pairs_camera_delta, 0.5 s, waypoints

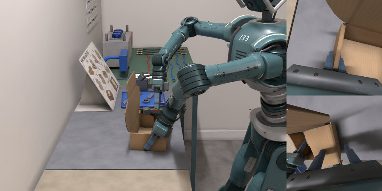R 61 53 1734, -7 100 -6, 14 7 99, 61. L 18 197 1543, -50 79 36, 14 -33 93, 9. Base. Camera 727, -2 -94 -34

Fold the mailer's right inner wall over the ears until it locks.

R: position x=-3 y=+29 z=-19 rotation rx=+9.3 ry=-1.3 rz=+3.4 grip=-15 | L: position x=+0 y=+1 z=+2 rotation rx=+0.3 ry=-0.4 rz=+0.4 grip=-9 | base forward=+0 left=+0 turn_left=+0.0
